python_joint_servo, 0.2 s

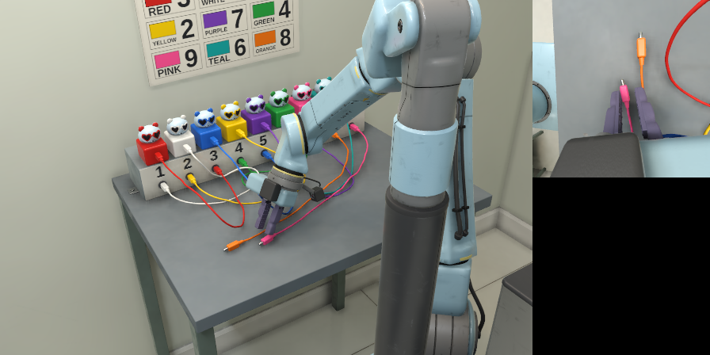R joints 41 19 48 125 6 57 -129, 413 89 36, -12 49 -86, 97 25 1, 18. Torso joints 299. Base. Camera -337 468 666, 76 -39 -52, -48 -88 -5
arm.servo_j([0.720, 0.324, 0.844, 2.175, 0.108, 1.002, -2.247])
arm.gripper.move(0.018)
torso.move(0.299)
base.move(0.000, 0.000, 0.000)

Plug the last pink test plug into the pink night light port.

arm.servo_j([0.725, 0.334, 0.840, 2.199, 0.117, 0.970, -2.253])
